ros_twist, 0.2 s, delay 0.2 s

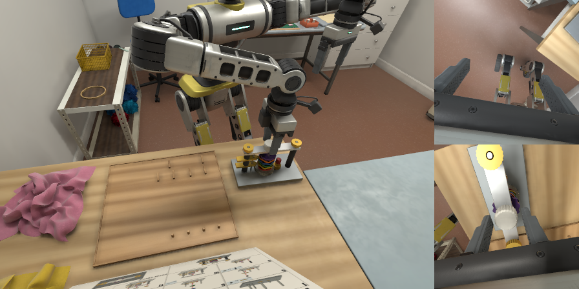R 453 -129 131, 1 0 -100, 92 -39 1, 46. L 362 178 256, 0 0 -100, 0 -100 0, 110. Base. Camera 741 -510 571, -59 40 -71, 54 84 2

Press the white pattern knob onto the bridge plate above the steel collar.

right_twist: {linear: {x: 0.002, y: 0.000, z: 0.063}, angular: {x: 0.00, y: 0.00, z: 0.00}}
right_gripper: {position: 0.046}
left_twist: {linear: {x: 0.000, y: 0.000, z: 0.000}, angular: {x: 0.00, y: 0.00, z: 0.00}}
left_gripper: {position: 0.110}
cmd_vel: {linear: {x: 0.000, y: 0.000}, angular: {z: 0.00}}
